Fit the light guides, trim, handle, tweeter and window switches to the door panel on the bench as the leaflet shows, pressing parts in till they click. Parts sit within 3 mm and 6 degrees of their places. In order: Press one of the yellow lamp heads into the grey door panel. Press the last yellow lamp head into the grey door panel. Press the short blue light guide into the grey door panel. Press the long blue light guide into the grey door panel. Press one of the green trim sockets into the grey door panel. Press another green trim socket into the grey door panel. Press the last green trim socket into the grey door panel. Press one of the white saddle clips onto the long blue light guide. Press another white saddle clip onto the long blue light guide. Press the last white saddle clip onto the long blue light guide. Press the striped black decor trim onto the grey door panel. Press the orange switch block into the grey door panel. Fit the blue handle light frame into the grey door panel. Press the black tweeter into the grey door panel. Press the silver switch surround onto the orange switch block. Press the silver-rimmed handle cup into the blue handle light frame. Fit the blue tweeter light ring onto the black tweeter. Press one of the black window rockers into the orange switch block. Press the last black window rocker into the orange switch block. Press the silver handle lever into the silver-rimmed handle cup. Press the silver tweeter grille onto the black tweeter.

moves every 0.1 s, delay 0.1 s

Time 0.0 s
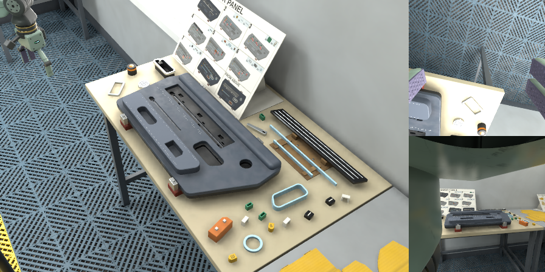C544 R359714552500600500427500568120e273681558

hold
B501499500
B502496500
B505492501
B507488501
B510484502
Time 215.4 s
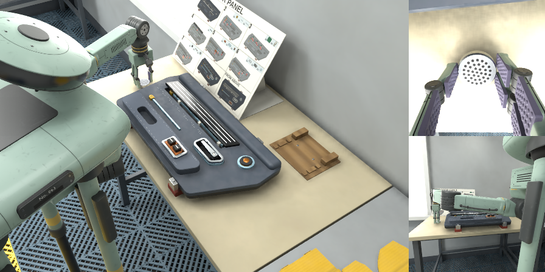C544 R438765605500600500416500446048e391710528

R520457474
R527463464
R534476456
R539488451
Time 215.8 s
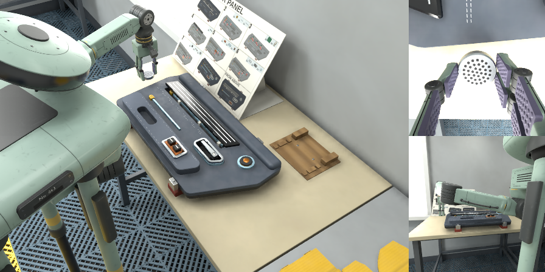C544 R446748595500600501416500446048e389701525

R540497449
R541500448
R541500448
R541500448
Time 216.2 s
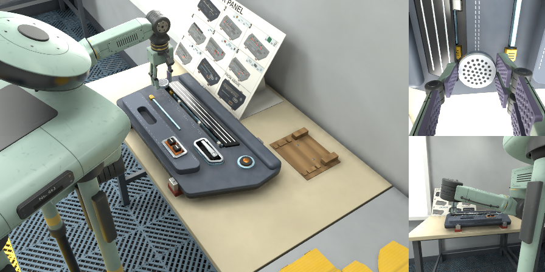C544 R462745574499600501416500446048e388698524

R541501447
R541501447
R541500448
R541500449
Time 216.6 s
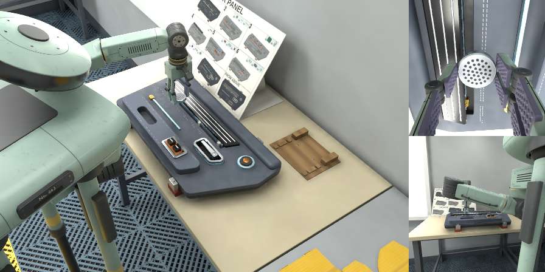C544 R480745552499600501416500446048e394695526

R541500448
R541500448499500499500
R541500448
R541500447
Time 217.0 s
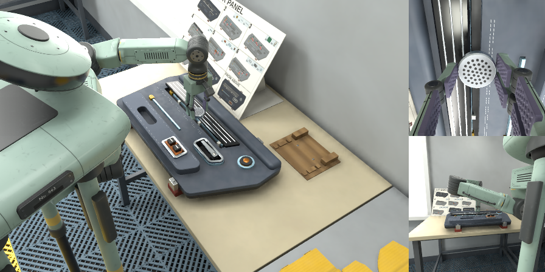C544 R497745530500600501416500446048e407692529

R540500448
R539500449
R540500448
R540500450e555507498
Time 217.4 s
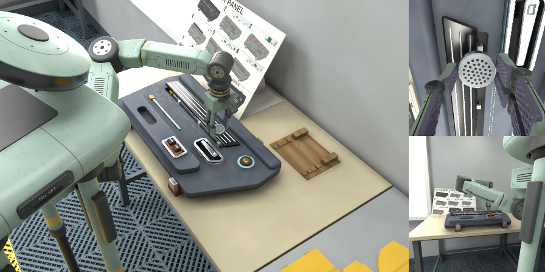C544 R514745508500600500416500446048e427688530

R536500454e552511496
R532501459e546505492
R524503469
R516506480
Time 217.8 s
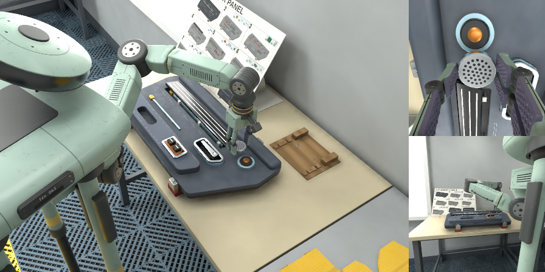C544 R530745489500600500416500446048e449689528

R508509490
R503510497
R501507499
hold
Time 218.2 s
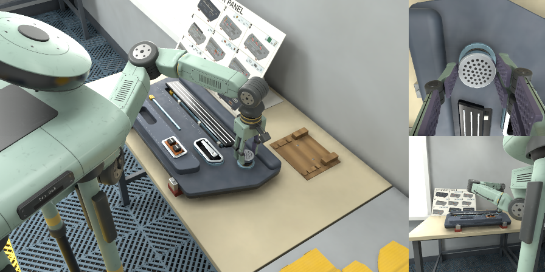C544 R534749483500600500416500446048e455690527

hold
hold
R499502500
R499504499
R499505499
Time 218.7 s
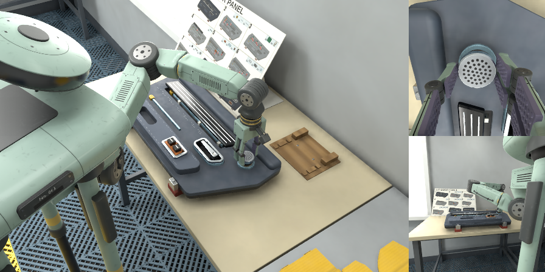C544 R534750483500600500416500446048e455691527

R500505500
R500505500
R500505500500500500510
R500503500500500501509
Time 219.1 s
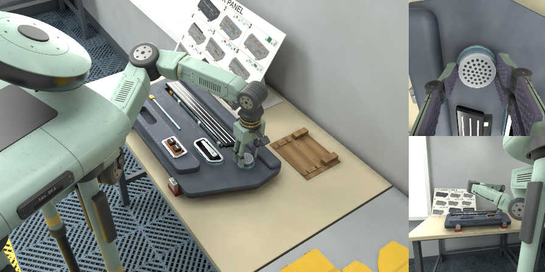C544 R534752483500600500416500446048e455692527

hold
R500500500500500500500
R500499500
R500493500
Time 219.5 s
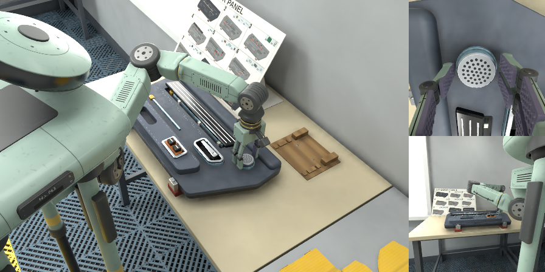C544 R534753483500600500416500446058e456692527

R500487500
R500490501
R500496501
hold
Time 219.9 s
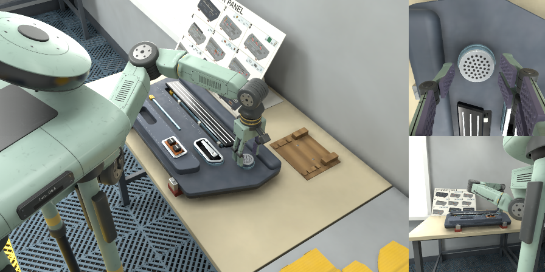C544 R534749483500600500416500446058e455690527

hold
R499500500500500500468
hold
hold
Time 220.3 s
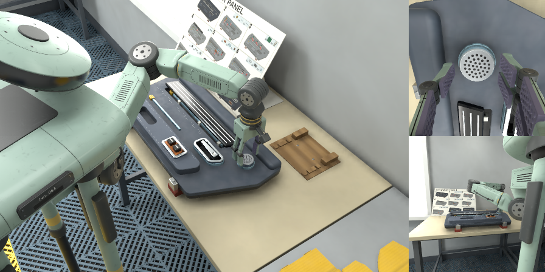C544 R534749483500600500416500446056e455690527

hold
hold
hold
R500501500
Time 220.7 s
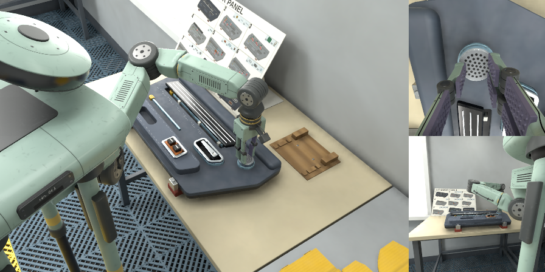C544 R534749483500600500416500446026e455690527

R500505500
R500509500
R500511500
R500512500
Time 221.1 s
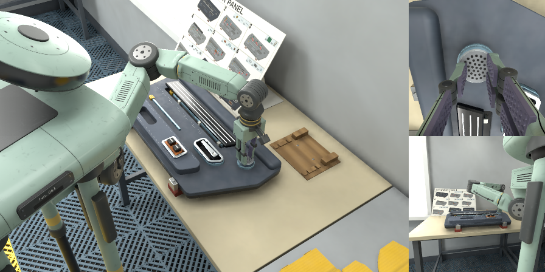C544 R534750483500600500416500446026e455691527

R500513500
hold
R500506500
R500501500
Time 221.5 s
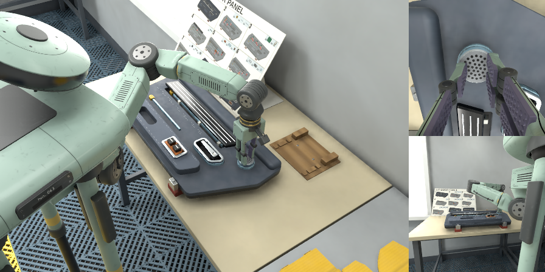C544 R534751483500600500416500446025e455691527

R500500500
hold
hold
R500493500
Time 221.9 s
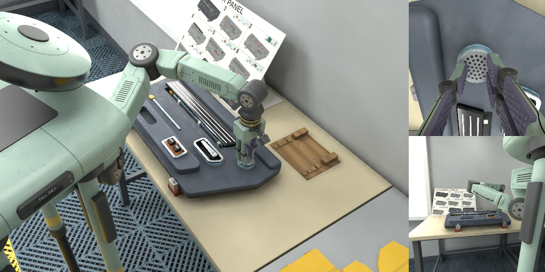C544 R534751483500600500416500446026e455691527

R500484500500500500540
R500473500500500500540
R501465500500500500540
R500462500500500500540
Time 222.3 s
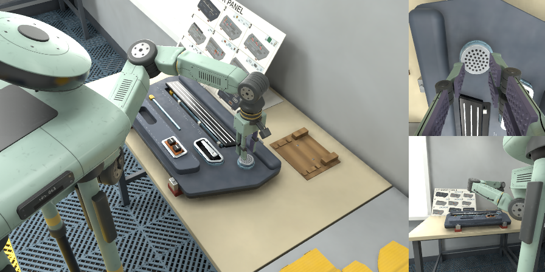C544 R534742483500600500416500446035e455688526

R500460499500500500540
R500459500500500500540
R501462500500500501534
R500471500
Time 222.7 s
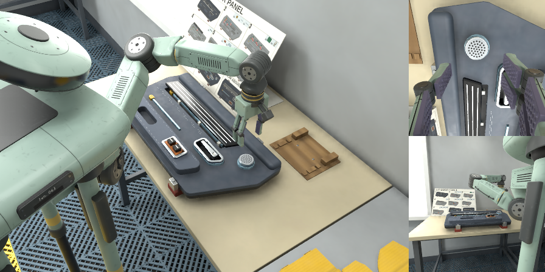C544 R534725483500600500416500446070e454681523

R500481500
R500491500
R500497500
hold
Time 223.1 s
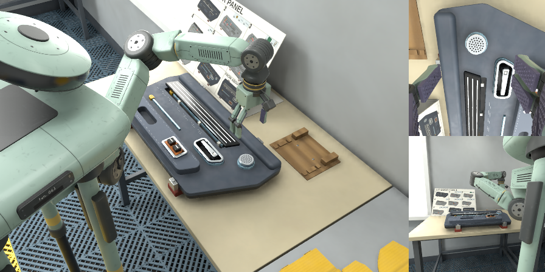C544 R534718483499600500416499446090e455677521

hold
hold
hold
hold
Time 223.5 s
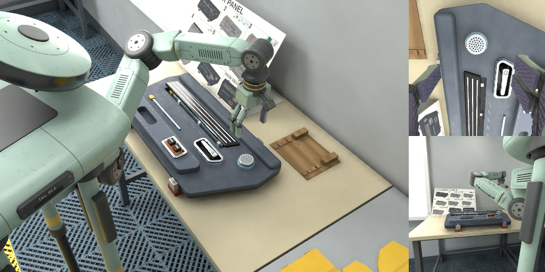C544 R534718483499600500416499446090e455677521

hold
hold
hold
hold
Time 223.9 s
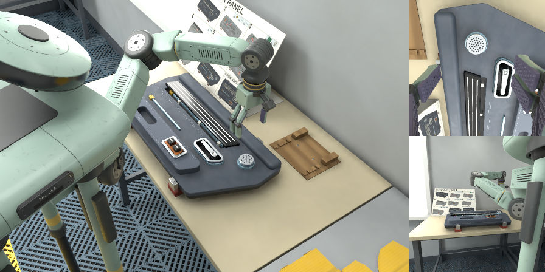C544 R534718483499600500416499446090e455677521

done
